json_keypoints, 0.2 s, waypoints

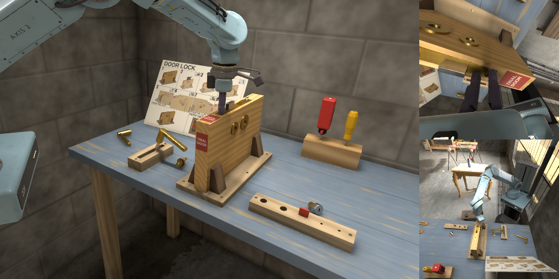R 672 -23 239, 1 0 -100, -36 -93 0, 16. Base. Camera 353 -684 486, 36 83 -42, 92 -38 5
{"arm": {"points": [671.8, -22.5, 359.4, 679.0, -6.0, 239.5, 666.0, -39.3, 239.4]}, "base": [0.0, 0.0, 0.000]}

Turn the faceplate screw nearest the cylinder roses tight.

{"arm": {"points": [671.9, -21.7, 359.4, 676.3, -12.3, 239.5, 669.0, -31.0, 239.4]}, "base": [0.1, 0.0, 0.000]}
